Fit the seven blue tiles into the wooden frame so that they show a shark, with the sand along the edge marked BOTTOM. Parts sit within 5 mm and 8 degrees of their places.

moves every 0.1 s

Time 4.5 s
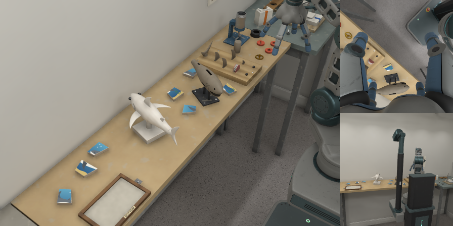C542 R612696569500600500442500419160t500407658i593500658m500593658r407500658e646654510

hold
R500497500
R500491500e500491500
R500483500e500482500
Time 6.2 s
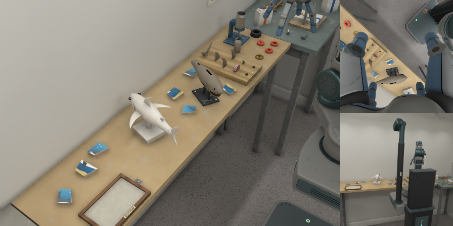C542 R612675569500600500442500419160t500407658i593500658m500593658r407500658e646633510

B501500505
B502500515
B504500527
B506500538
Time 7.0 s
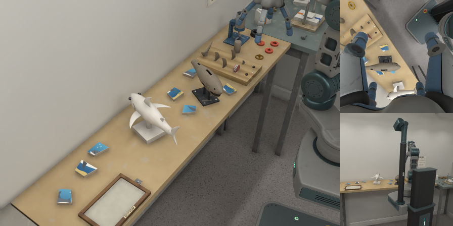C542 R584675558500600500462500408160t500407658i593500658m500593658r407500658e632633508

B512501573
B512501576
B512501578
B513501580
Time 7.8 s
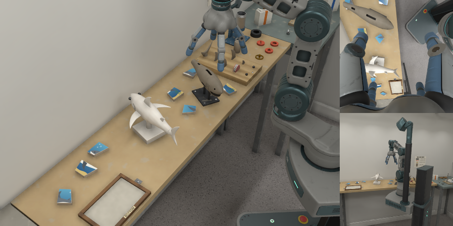C542 R538675518500600500507500400160t500407658i593500658m500593658r407500658e603633494

B510501559
B508501551
B507501542
B505500532
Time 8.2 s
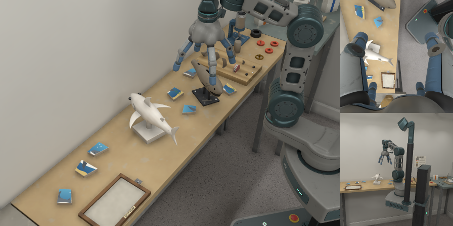C542 R528675501500600500522500402160t500407658i593500658m500593658r407500658e595633487

B504500522
B502500512
R501499502 B503500501
B509500487
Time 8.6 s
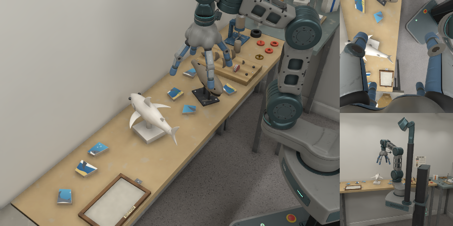C542 R526675498500600500524500403160t500407658i593500658m500593658r407500658e593633484

B519500470
B528499455
R498501500 B536498442
B543498434
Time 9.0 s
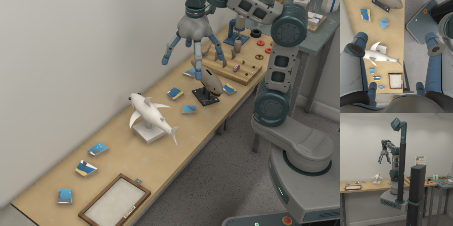C542 R519675511500600500510500401160t500407658i593500658m500593658r407500658e585633488

R499501501 B547497430
R499501501 B548497426
B548497426
B546497431
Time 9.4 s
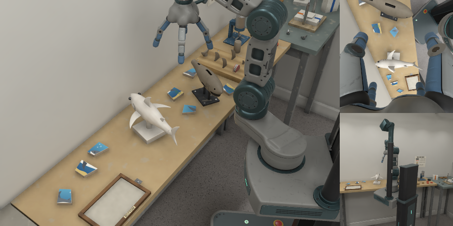C542 R511675534500600500489500401160t500407658i593500658m500593658r407500658e571633496

B541497438
B534498449
B526498463
R500499498 B517499477
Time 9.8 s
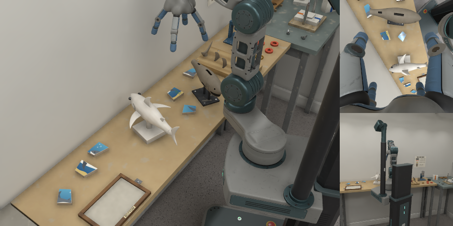C542 R509675549500600500474500403160t500407658i593500658m500593658r407500658e562633505

hold
hold
hold
hold
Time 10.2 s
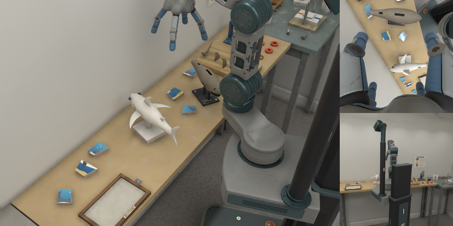C542 R509675549500600500474500403160t500407658i593500658m500593658r407500658e561633505

hold
hold
hold
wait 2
Ri505500498r495500498
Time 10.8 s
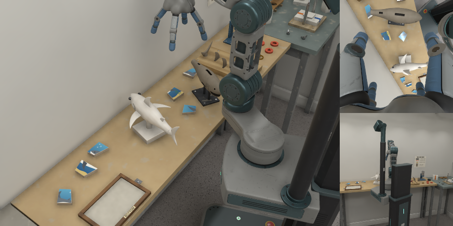C542 R509675550500600500474500403160t500407658i593500658m500593658r407500658e561633505

Ri515500493r485500493
Ri525500485r475500485
hold
Ri514500490r486500490
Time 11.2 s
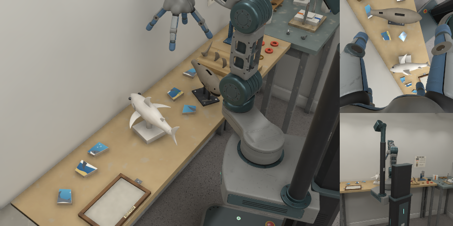C542 R509675550500600500474500403160t500407658i614500646m500593658r386500646e561633505

Ri510500492r490500492
hold
hold
R499507502500506500500t500506500m500494500
